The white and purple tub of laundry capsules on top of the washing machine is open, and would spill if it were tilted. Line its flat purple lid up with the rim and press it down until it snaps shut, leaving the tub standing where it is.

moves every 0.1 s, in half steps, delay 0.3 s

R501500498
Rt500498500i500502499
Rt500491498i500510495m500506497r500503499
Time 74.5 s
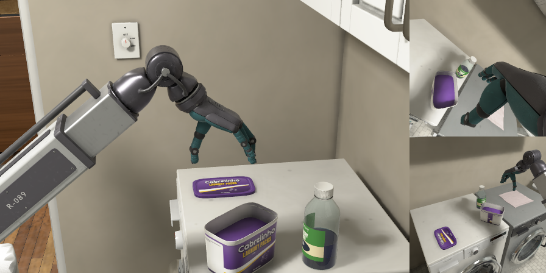C523 R506620515500600500600500510093t515490622i521603619m504605623r487605619l472601598e460586505

Rt499482493i500518489m500515491r500506497l499506496
Rt500478488i500523483m500522485r500519488l499511492
Rt501482487i500516486m500521484r500525482l498517485
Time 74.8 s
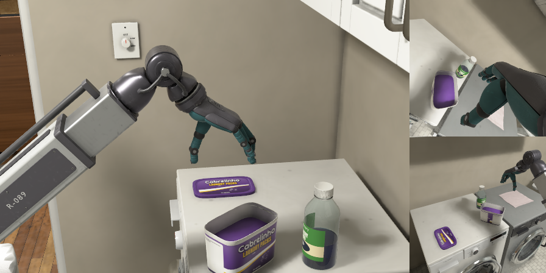C523 R506620515500600500600500510093t515487622i521607618m504606622r487606619l472601598e460586505

Rt499491491i500507492m500512489r500516487l498515484
Rt499497495i500504495m500506494
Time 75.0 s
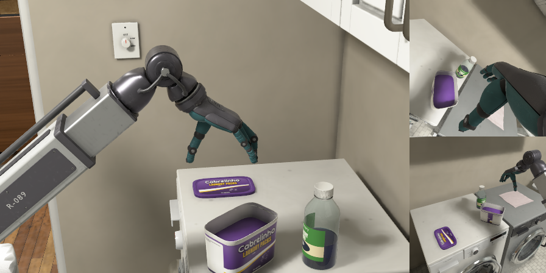C523 R506620515500600500600500510093t514473616i521621609m504619615r487613616l471607595e460586505

Rt500498496r500503496
Ri500502498m500501499l499503496
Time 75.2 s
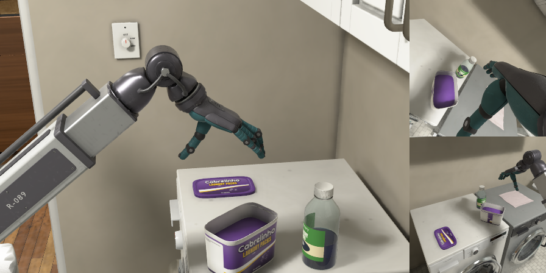C523 R506620515500600500599500510093t515464608i521628602m504630605r487629604l470618584e460586505

Rt501500499i500500501m500499501r500500499l500501499
R503506509500496500500t500503502i500496504m500495504r500493506l501496505
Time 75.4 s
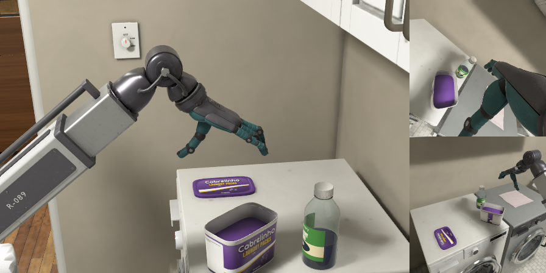C523 R506620515500600500599500510093t514464606i521630599m504632603r487630602l469622580e460586505

R502516526500490500500t500507505i500492507m500492507r500490509l502493509
R502528543500480500500t500508508i500490509m500490509r500490509l502492509
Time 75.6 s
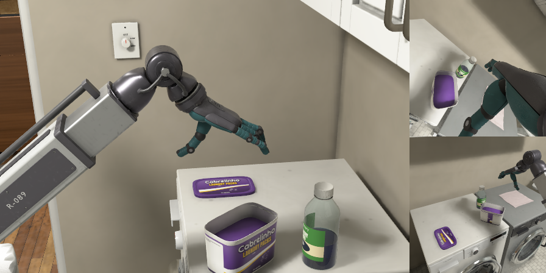C523 R506620515500600500600500510093t515463605i521631599m504632603r487632600l468623578e460586505

R504538558500474500500t500509508i500494505m500495504r500496503l501497503
R503546574502468501500t500503503i500494504m500495504r500497502l501498502
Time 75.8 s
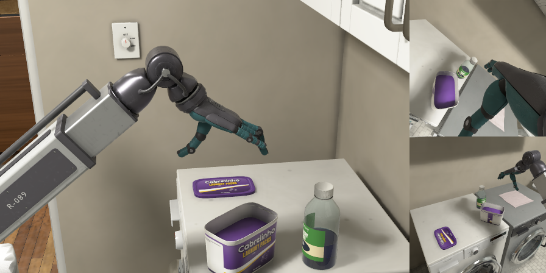C523 R506621516500600500599500512093t515465606i521628601m504629606r487628604l469621581e460586505

R502550583502466501500t500501501m500497502
R501552588500462500500t500503502i500499501m500499500
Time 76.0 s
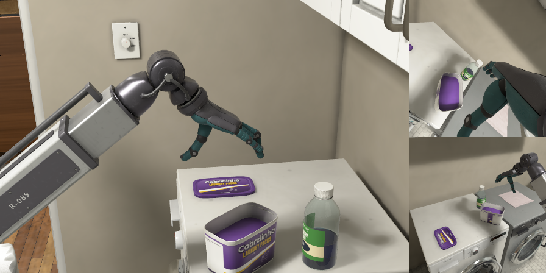C523 R506626524500600500597500523093t515471613i521621608m504622612r487621610l471615587e460590510

R501554588500462500500t500507503i500497502m500499500l500499501
R501554588502462501500t500499500i500499501m500499501
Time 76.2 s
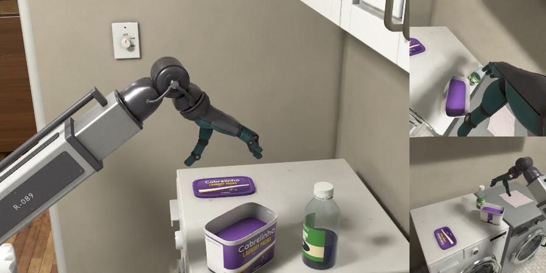C523 R506631533499600500594501535093t515472613i521618609m504620613r487620610l471615588e462595514

R501554588502462501500t500501501m500501500
R503554589502462501500t500506504i500496502m500498501
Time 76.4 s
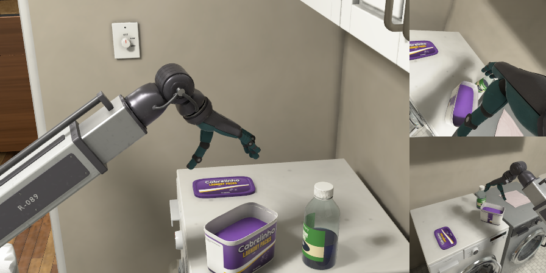C523 R506637543499600499587501548093t515475615i521618610m504620613r487620610l471615588e463600520

R503552589502464501500t500499499i500501500m500499501
R502552586500464500500t500500499i500499501
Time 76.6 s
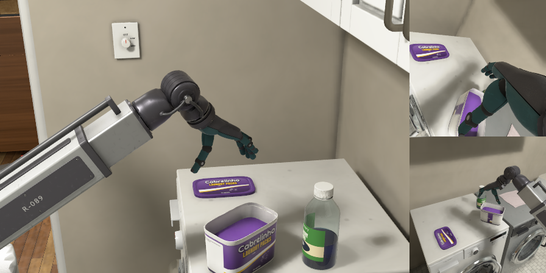C523 R506643552499600499580502561093t515475615i521617611m504620614r487620610l471614588e466604525

R501554588500462500500t500496497i500502499
R501554588502462501500i500501499
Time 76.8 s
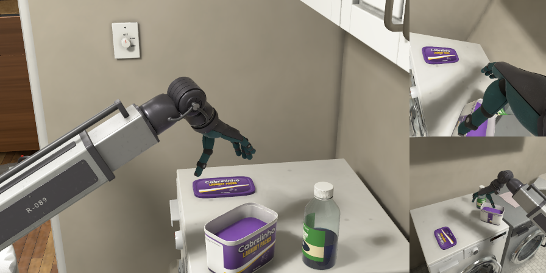C523 R506648562499600498571502571093t515479618i521615612m504619614r487620610l471614588e469609532

R502552586502462501500t500499499
R504554587502462501500
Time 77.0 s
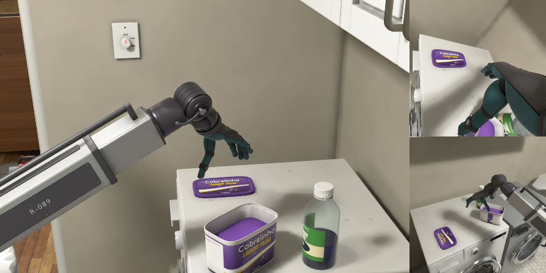C523 R506654572499600498560503580093t515477616i521616611m504619615r487620610l471614588e472613539

R503554589502462501500
R501554588501462498500
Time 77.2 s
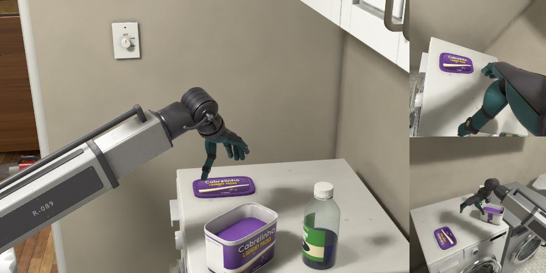C523 R506660581499600497547503588093t515476615i521617610m504619615r487620610l471614588e475618546

R502552586501464498500
R502550586502464501500
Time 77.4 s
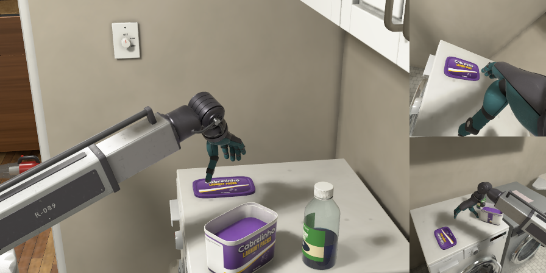C523 R506666591499600497534503594093t514476615i521617610m504619615r487620610l471614588e480623553

R502548579502466501500
R501542570500470500500
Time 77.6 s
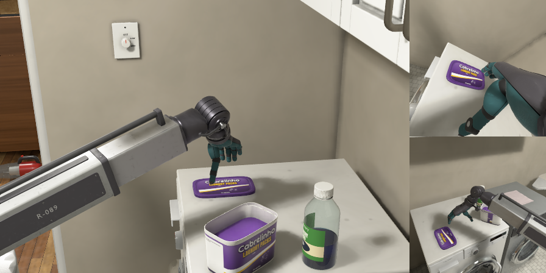C523 R506670598500600497524503597093t514476615i521617610m504619615r487620610l471614588e481625557

R501536559500474500500
R502528547502480501500
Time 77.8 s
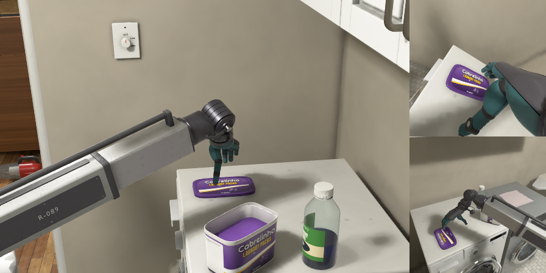C523 R506677610500600497508503600093t514476615i521617610m504619615r487620610l471614588e487631570

R504522534502486501500
R503512521501490498500
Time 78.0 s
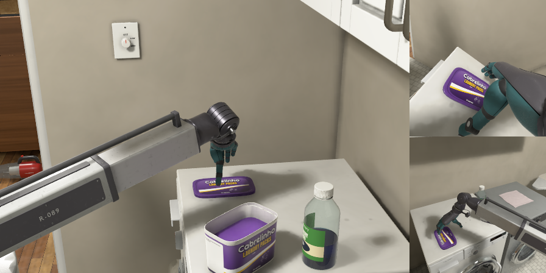C523 R506680615500600496500504600093t514476615i521617610m504619615r487620610l471614588e488633573

R502504508501496498500
R500500500
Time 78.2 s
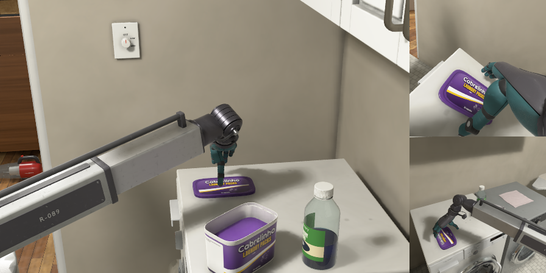C523 R506684621500600497492503600093t514476615i521617610m504619615r487620610l471614588e492637580

hold
hold
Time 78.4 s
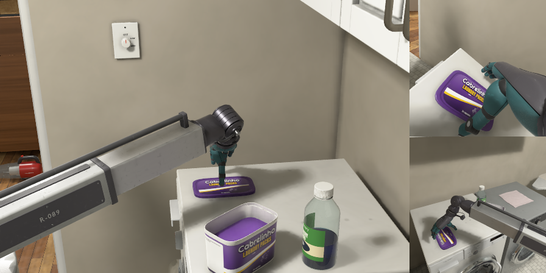C523 R506685622501600497490503599093t514476615i521617610m504619615r487620610l471614588e492638582

hold
hold
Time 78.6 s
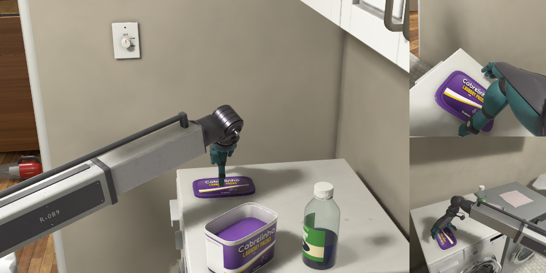C523 R506685622501600497490503599093t514476615i521617610m504619615r487620610l471614588e492638581

hold
R502498497
hold
R502498497
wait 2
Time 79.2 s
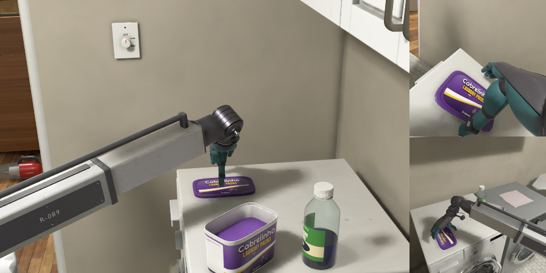C523 R506685622501600497490503599093t514476615i521617610m504619615r487620610l471614588e492638581

R506518499
R509536501
R509548501
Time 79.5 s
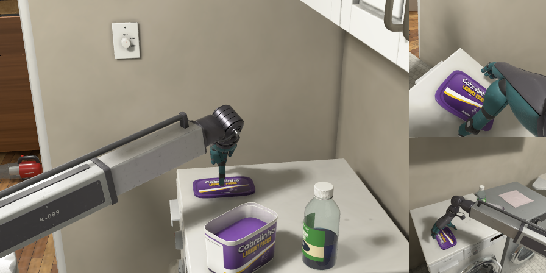C523 R506684622501600497490503599093t514476615i521617610m504619615r487620610l471614588e492637581

R507548500
R504538498
